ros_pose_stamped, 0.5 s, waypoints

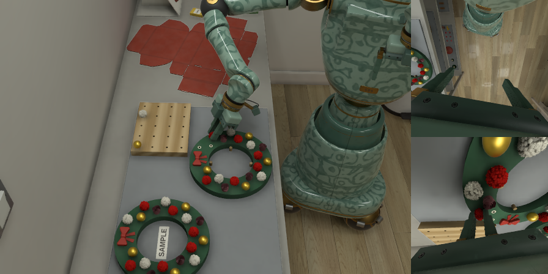R 448 -457 51, 25 -37 -90, 83 56 0, 18. L 345 31 312, 0 0 -100, 0 100 0, 110. Base. Camera 1393 -208 1105, -65 -19 -74, -28 96 0
right_pose: {position: {x: 0.4483, y: -0.4574, z: 0.0515}, orientation: {x: 0.458, y: 0.859, z: -0.106, w: 0.202}}
right_gripper: {position: 0.0176}
left_pose: {position: {x: 0.3448, y: 0.0306, z: 0.3123}, orientation: {x: 0.000, y: 1.000, z: -0.001, w: 0.001}}
left_gripper: {position: 0.1100}
base: {forward: 0.0000, left: 0.0000, turn_left: 0.000}

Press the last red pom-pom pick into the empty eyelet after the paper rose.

right_pose: {position: {x: 0.4485, y: -0.4571, z: 0.0569}, orientation: {x: 0.459, y: 0.862, z: -0.102, w: 0.192}}
right_gripper: {position: 0.0122}
left_pose: {position: {x: 0.3478, y: 0.0282, z: 0.3114}, orientation: {x: 0.000, y: 1.000, z: 0.000, w: 0.000}}
base: {forward: 0.0002, left: 0.0001, turn_left: 0.000}
